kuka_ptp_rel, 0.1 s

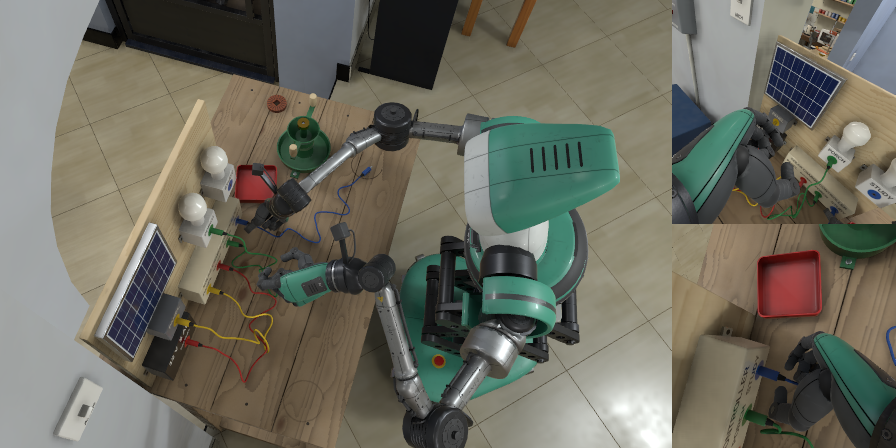R joints 99 10 -77 68 -123 87 -6, 698 26 60, 61 49 -63, -10 -73 -67, 13, tips 17 27 106, 17 67 108, 6 44 74, -10 40 66, -22 40 59. L joints 115 64 -58 115 63 -86 114, 578 227 360, 61 -53 -59, -65 -76 0, 13, tips 18 -27 106, 17 -67 108, 6 -44 74, -10 -40 66, -21 -39 59. Torso joints 144. Base. Camera 441 635 1423, 3 -43 -90, -99 -14 4

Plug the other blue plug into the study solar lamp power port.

R: PTP_REL {A1 0.18, A2 1.70, A3 0.37, A4 3.48, A5 0.38, A6 1.48, A7 1.28}
R: GRIP(13.4)
L: GRIP(13.7)
